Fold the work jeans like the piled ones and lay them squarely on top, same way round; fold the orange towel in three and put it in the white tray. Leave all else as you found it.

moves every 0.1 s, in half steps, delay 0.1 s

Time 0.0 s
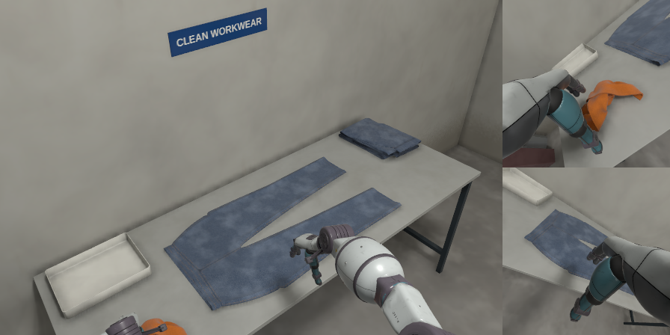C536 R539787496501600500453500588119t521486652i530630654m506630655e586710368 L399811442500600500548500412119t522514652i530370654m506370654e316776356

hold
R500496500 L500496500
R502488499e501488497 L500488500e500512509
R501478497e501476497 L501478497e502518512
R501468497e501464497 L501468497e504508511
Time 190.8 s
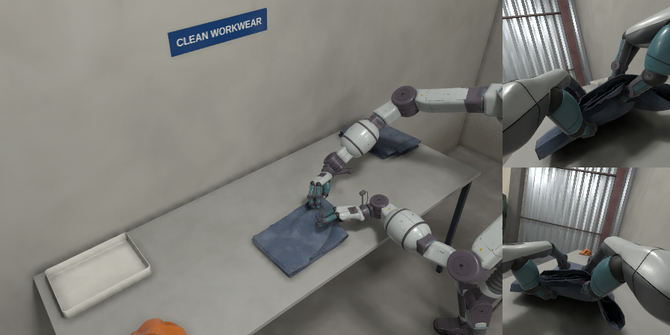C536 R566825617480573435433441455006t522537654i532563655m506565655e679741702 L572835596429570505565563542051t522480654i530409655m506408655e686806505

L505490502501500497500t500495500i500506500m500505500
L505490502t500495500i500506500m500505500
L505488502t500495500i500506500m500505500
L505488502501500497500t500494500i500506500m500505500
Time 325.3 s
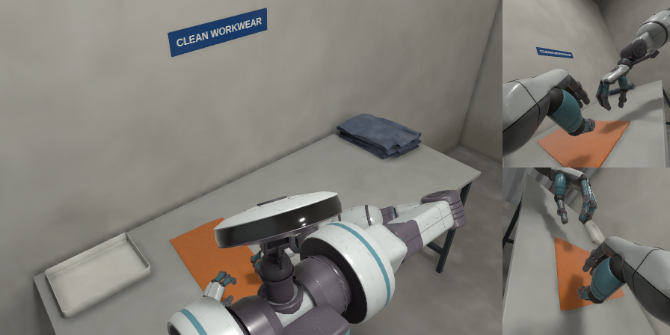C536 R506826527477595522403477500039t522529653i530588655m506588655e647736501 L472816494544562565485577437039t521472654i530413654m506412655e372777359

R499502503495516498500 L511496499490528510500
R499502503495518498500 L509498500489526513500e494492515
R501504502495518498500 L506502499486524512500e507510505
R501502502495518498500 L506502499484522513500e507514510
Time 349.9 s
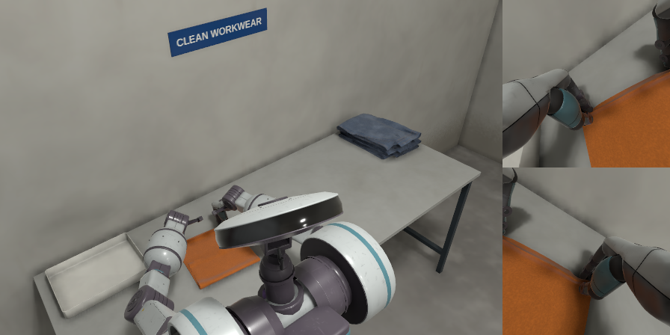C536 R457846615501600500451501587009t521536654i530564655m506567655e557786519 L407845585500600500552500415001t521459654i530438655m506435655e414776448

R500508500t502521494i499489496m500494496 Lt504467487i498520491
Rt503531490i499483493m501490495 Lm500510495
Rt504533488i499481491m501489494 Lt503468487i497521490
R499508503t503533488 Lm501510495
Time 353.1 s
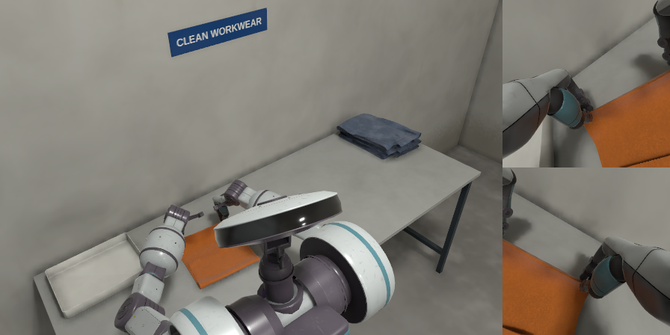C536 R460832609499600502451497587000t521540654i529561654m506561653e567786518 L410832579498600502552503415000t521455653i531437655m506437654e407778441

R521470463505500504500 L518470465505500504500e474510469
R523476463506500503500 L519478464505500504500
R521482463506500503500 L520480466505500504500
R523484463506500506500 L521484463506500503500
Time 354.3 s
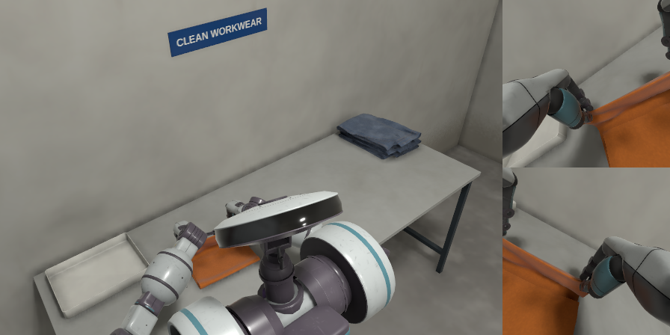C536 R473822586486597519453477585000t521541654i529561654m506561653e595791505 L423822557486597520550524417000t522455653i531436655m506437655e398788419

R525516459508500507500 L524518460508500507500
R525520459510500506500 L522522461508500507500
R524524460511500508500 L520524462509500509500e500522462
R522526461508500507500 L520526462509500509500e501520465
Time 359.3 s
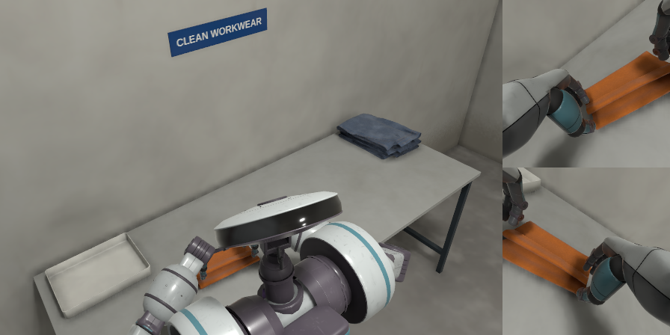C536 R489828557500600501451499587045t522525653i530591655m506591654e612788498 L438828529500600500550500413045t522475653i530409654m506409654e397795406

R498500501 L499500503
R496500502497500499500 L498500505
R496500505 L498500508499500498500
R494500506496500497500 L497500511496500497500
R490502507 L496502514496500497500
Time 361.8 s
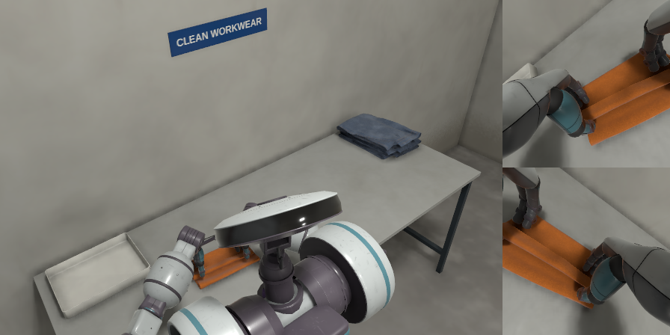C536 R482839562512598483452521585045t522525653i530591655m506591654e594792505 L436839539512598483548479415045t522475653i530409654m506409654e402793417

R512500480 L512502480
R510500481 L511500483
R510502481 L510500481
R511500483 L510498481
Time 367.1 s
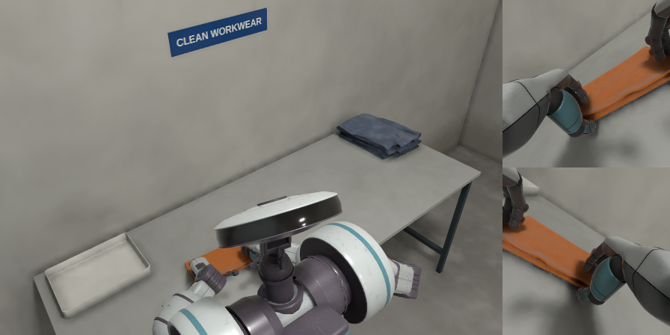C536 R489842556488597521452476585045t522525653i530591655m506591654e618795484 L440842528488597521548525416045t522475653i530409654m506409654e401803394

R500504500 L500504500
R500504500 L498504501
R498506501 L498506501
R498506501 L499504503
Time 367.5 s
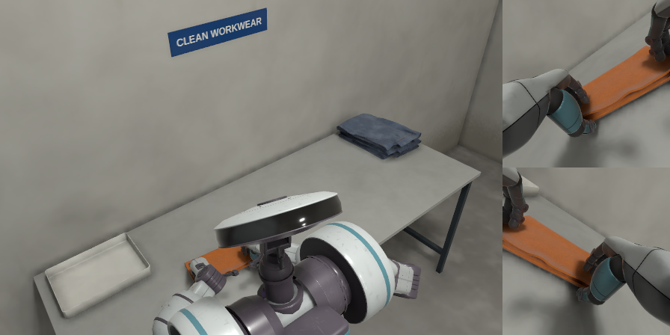C536 R489842556488597520452477585045t522525653i530591655m506591654e618795484 L440843528488597521548524416045t522475653i530409654m506409654e401803394

R498506501 L501506502
R499506503 L501506502
R499506503 L500506500
R500506500 L498506501
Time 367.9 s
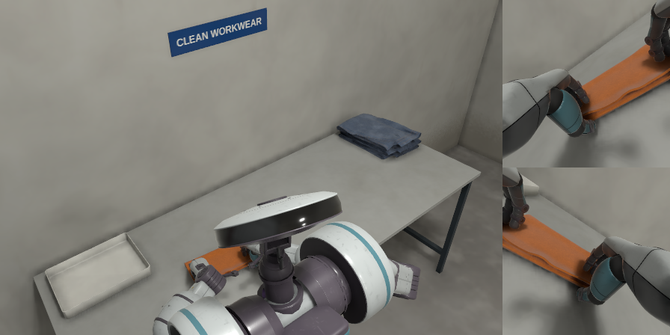C536 R489844557488597520452477585045t522525653i530591655m506591654e617795484 L440843528488597521548524416045t521475653i530409654m506409654e402803394

R500508500
R499508503
R499508503t500499500
hold
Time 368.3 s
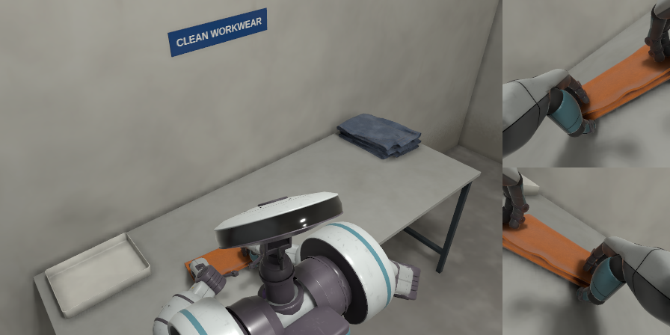C536 R489844556488597520452477585045t521526653i530591655m506591654e617795484 L440844528488597521548524416045t522474653i530409654m506409654e402803394

Lt500501500
Rt500499501
Rt500500501i500498500m500499501 Lt500499500m500502500
Rt500504500i500495500m500496500 L497506504t500496500i500504500m500505500
R498508505t500505500i500495500m500495500 L496504505m500505500
R497506506i500495500m500495500 L497504506t500496500i500504500m500505500
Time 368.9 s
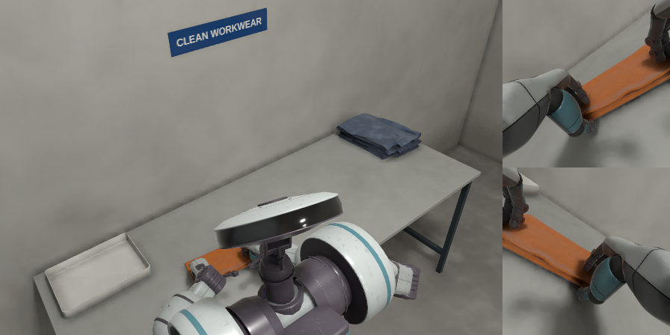C536 R489844557489597520452477585038t522528653i530587655m506588654e617795484 L440844528488597521548524416038t522471653i530412654m506413655e402803394

R497504506t500504500i500495500m500495500 L495504507t500497500i500504500m500505500
R497504504t500503500i500495500m500495500 Lt500497500i500504500m500505500
R497504504t500504500i500495500m500495500 L496504505t500497500i500504500m500505500
R497504504t500504500i500495500m500495500 Lt500497500i500504500m500505500
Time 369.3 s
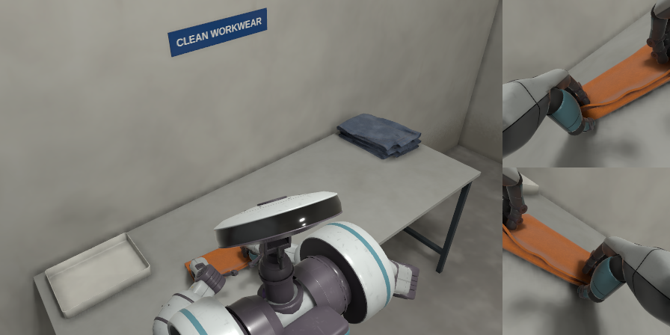C536 R489844558488597520452477585029t522532653i530581655m506583655e616796484 L440844529488597521548524416031t522468653i530416654m506418655e402803395

R497504504t500504500i500495500m500495500 L496504505t500497500i500504500m500506499
R497506504t500504500i500494500m500495500 L496504505t500496500i500504500m500506499
R497506504t500504500i500494500m500494500 L496504505i500504500m500505500
R498506505t500505500i500494500m500494500 L497504504t499496500i500504500m500505500
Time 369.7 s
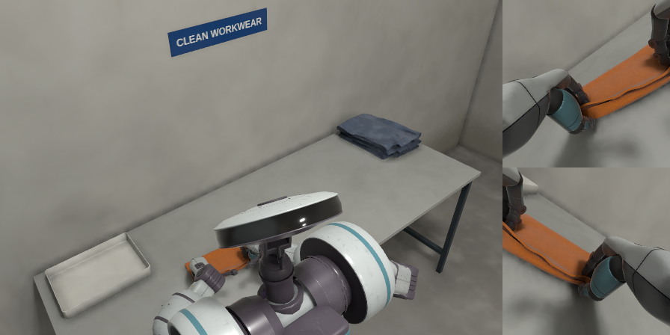C536 R488844558488597520452476585019t522536653i530575655m506577655e616796485 L439844530488597521548524416022t522465653i530421654m506424654e402803395

R498506505t499505500i500493499m500493499 L496504505t499496500i500504500m500505500
R497506504t499505500i500493499m500493499 L496506505t500495500i500505500m500506500
R497506504t499506499i500493499m500493499 Lt500494500i500505500m500506500
Rt500507500i500494500 Lt500494500i500505500m500506500
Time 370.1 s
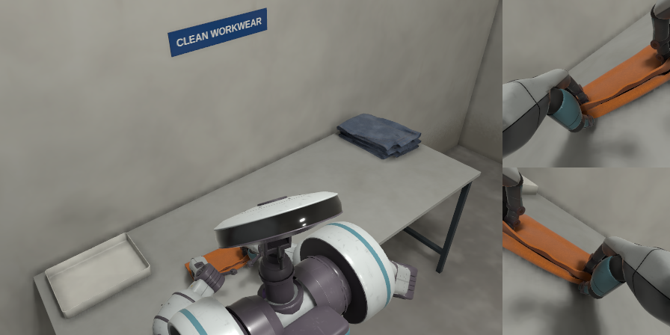C536 R487844559488597521452476585010t522539654i530569655m506572655e615796485 L439844531488597522548525416014t522462653i529426655m506429655e402803396

Rt500502499i500494499m500499499 L498506501t500494500i500505500m500506500
Ri500493499 Lt500493499i500506500m500504499
R501508502t500514496i500491497m500494498 Lt499497499i500507500m500501499
Rt502526492i499485493m501490496 Li500508499
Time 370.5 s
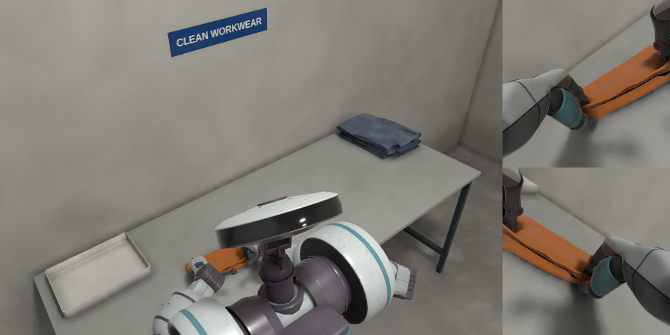C536 R487844559488597521452476585007t522540654i530565655m506570655e615796485 L439844531488597522548525416009t522460654i530430656m505432655e402803396

Rt503534488i499480490m501487495 Lt500490497i500506497m500505498
Lt502478494i500512495m501509497
Lt503468489i499518491m501511495
Ri504479491 L497506499t503467487i499521491m501512494
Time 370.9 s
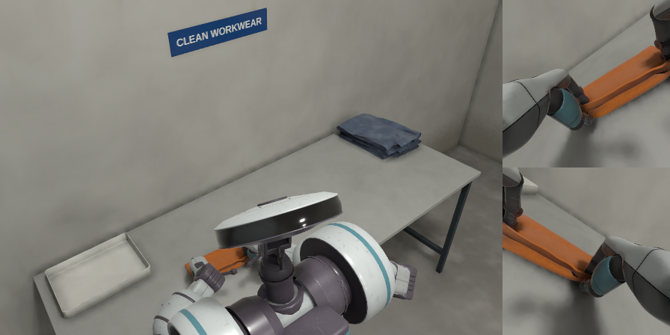C536 R487844559488597521452476584003t521544653i525566655m506568655e615796485 L439844531488597522548525416005t522458654i530431655m506433655e402803396

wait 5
R501504502 L497504499
R501500502 L496500500
R500492504500500500500 L496492502
R498484505 L495484503
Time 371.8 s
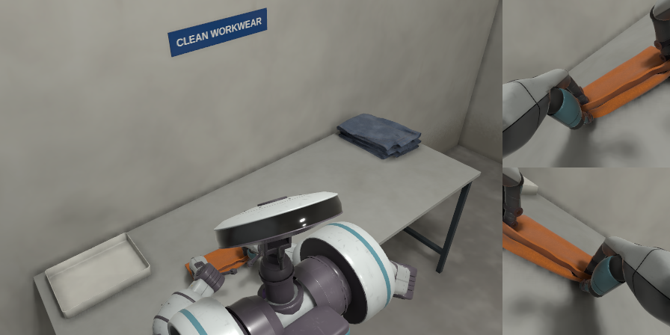C536 R487844559488597521452476584003t521544653i525566655m506568655e615796485 L439843532488597522548525416004t522456653i530432655m505433655e402803396

R498474508 L494476506t503469488
R496468509503500501500 L495468507
R494462510 L494462510
R494460510503500501500 L492460514501500502500m501513494e489484517
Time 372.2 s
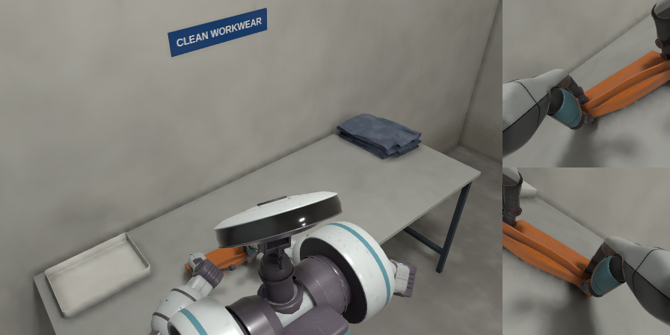C536 R487839561488597521452475584002t521544653i525566655m506568655e615795487 L438839533488597521548525416003t522456653i530432655m505433655e401802397

R492458515 L489460517e487482518
R488460520503500501500 L490460519503500501500e490484519
R488462525503500501500 L489462522
R487462526i504478491 L486464524503500501500
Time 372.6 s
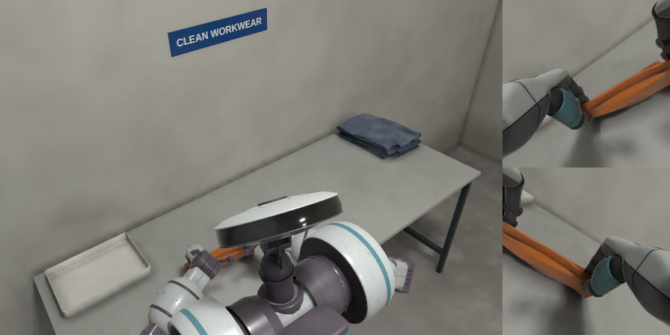C536 R485830564487596523452473584002t521544653i525566655m506567655e613793490 L436830536487597523548526416003t522456653i530432655m504433655e399799401

R485460526501500502500 L484462525
R485462526504500503500 L484462525503500501500
R486464524t504531488 L486462524i499521491
R485464522503500501500e484490525 L485464522502500504500
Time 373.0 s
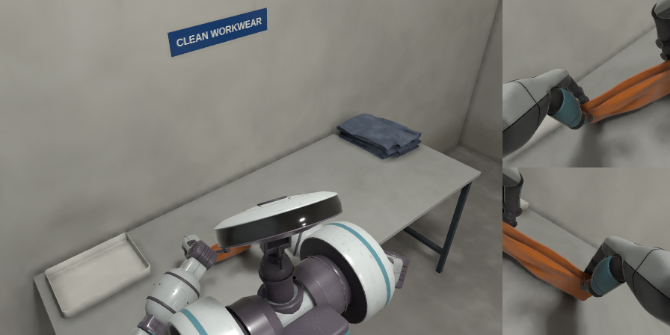C536 R481821570486596525453471583002t521544653i525566655m506567655e609792496 L432821542487596524547528416003t522456653i529432655m504433655e398795407

R482462521 L481462519e488480520
R482462521503500501500m500489495 L480464518503498501500e488480516
R481460519 L480462518503498501500e490480515
R480462518503498501500 L481462515e490484515
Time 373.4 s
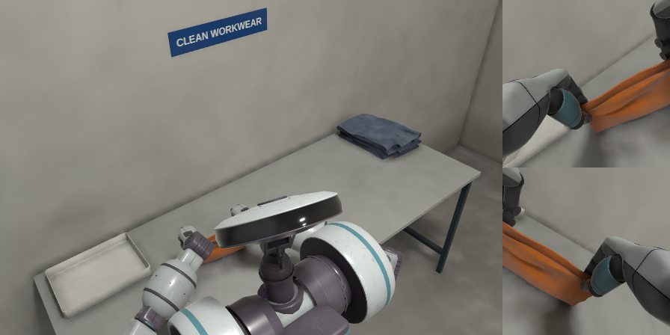C536 R478814574485595526453470583002t521544653i525566655m506567655e606790500 L429814546485596525547529417003t521456653i526432655m504434655e396792410

R480466518i504477491 L480464513503500501500e491486512
R483472514501498502500 L482468512503498501500e491488509
R485472510 L485474510
R490480507501500502500t504532487i502477490 L489482506
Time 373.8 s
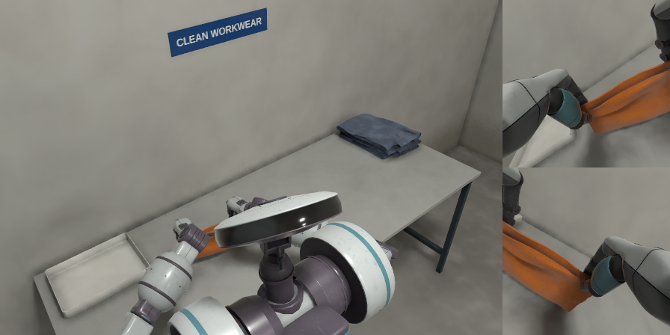C536 R473806578484595527452469582002t521544654i527566655m505567655e601789505 L425805550484595527548531418003t521456653i526432655m504434655e394788413

R492488507503500501500 L493488504501500502500
R495492503 L495490503
hold
R500500500
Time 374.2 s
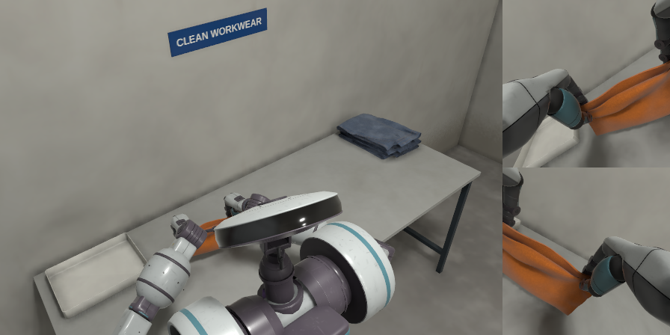C536 R472803579484595528452468582002t523543654i529565655m505566655e599789505 L423803550484595527548532418003t521456653i526432655m504434655e393787414

hold
hold
hold
hold
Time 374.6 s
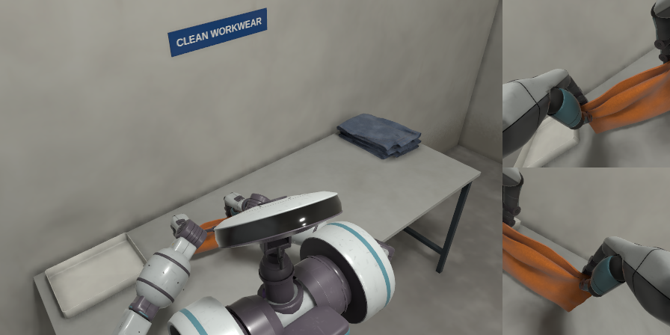C536 R472803579484595528452467582002t523543654i530565655m505566655e599789505 L423803550484595527548532418003t521456653i526432655m504434655e393787414

hold
hold
hold
hold
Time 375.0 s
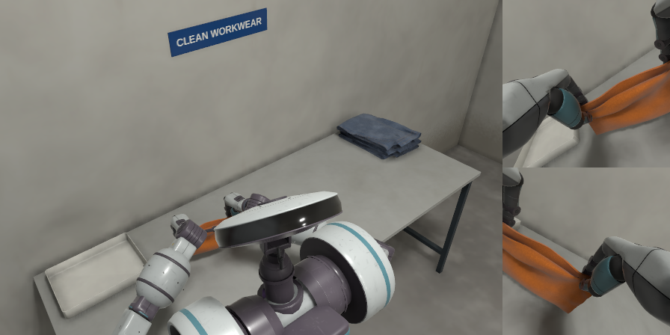C536 R472803579484595528452467582002t523543654i530565655m505566655e599789505 L423803550484595527548532418003t521456653i526432655m504434655e393787414

hold
hold
hold
hold
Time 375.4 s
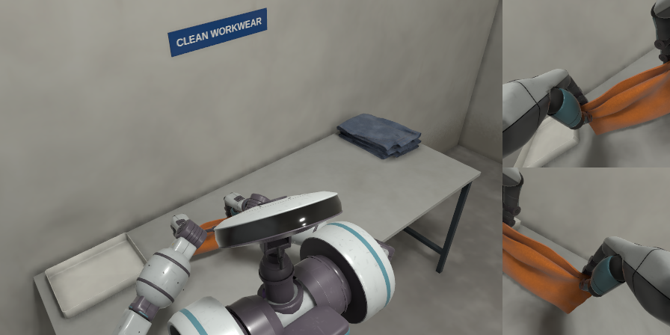C536 R472803579484595528452467582002t523543654i530565655m505566655e599789505 L423803550484595527548532418003t521456653i526432655m504434655e393788414

hold
hold
hold
hold
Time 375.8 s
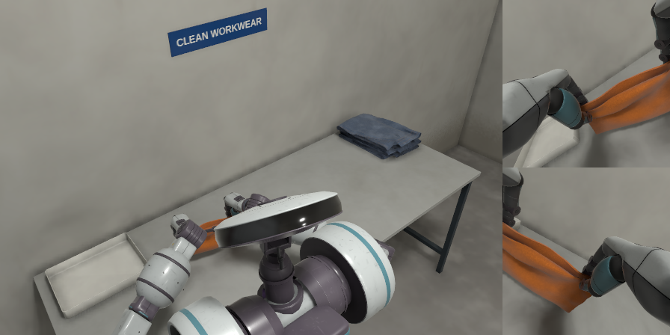C536 R472803579484595528452467582002t523543654i530565655m505566655e599789505 L423803550484595527548532418003t521456653i526432655m504434655e393788414

hold
hold
hold
hold
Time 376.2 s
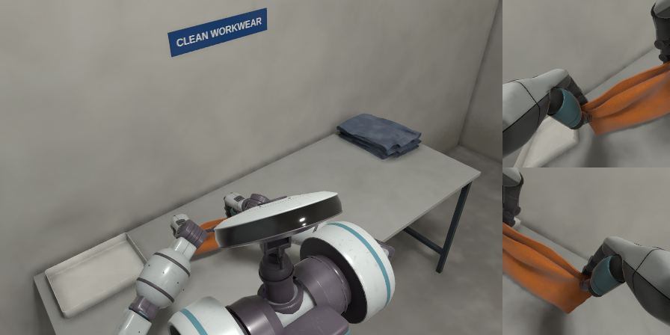C536 R472803579484595528452467582002t523543654i530565655m505566655e599789505 L423803550484595527548532418003t521456653i526432655m504434655e393788414

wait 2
R498498501 L497498499
L497496499
R494496501 L494494501
R491494500 L492494502
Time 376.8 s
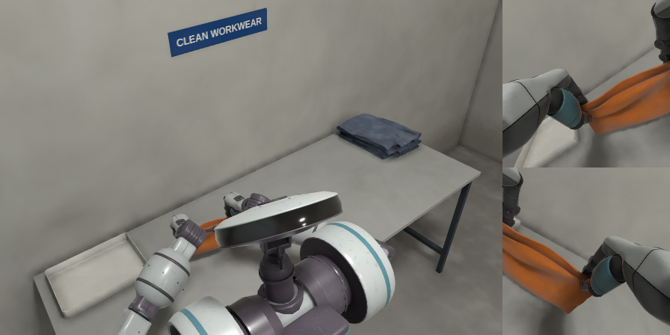C536 R471803579484595528452467582002t523543654i530565655m505566655e598789506 L423803550484595527548532418003t521456653i526432655m504434655e393787414

R488490502500498500500 L488490502502498499500
R484488504 L485488501
R480484504 L480484502
R477482503501500502500 L476482502501500502500
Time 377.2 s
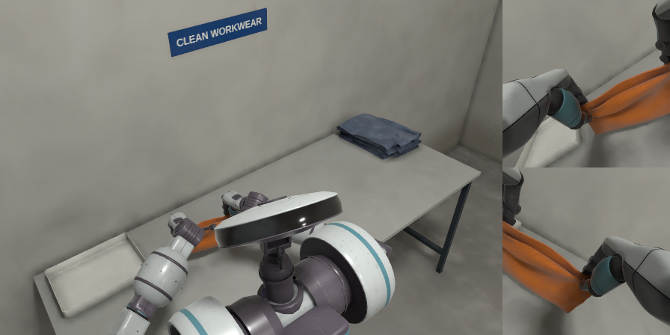C536 R468801580483595528451467581002t523543654i530565655m505566655e595789507 L420801551484595528549532419003t521456653i526432655m504434655e392786413

R473480505 L474482503
R471480505503498501500 L472482504503498501500
R466482505 L468480504
R463484504 L462484502e480484493
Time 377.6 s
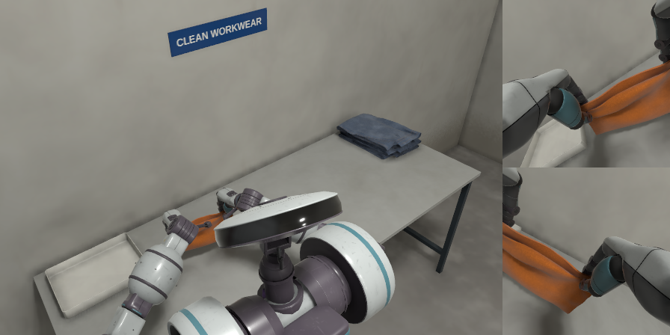C536 R462797581483594529451466580002t523543654i530565655m505566655e589789510 L415797552483594529549533420003t521456653i526432655m504434655e390784413

R459488504501498502500 L457488501503498501500e478482489
R454494502 L453494498
R450496500 L451498497
R445496500503498501500 L446498497501498502500
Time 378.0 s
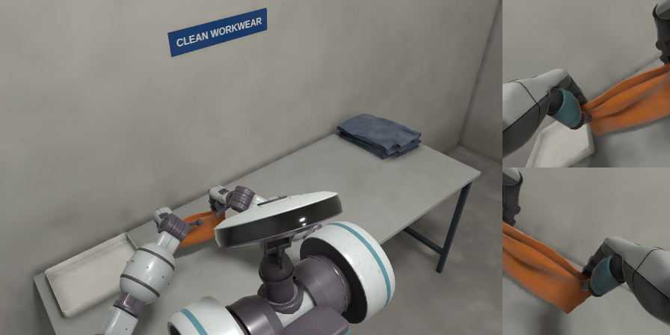C536 R455795582482594529450466580002t523543654i530565655m505566655e582790511 L407795552482594530550534420003t521456653i526432655m504433655e386782411

R440496498 L441498496504498503500
R437498498503498501500e443502508 L438496495
R435494497e443502508 L434496492503498501500
R435496497504498503500e441502505 L434496492
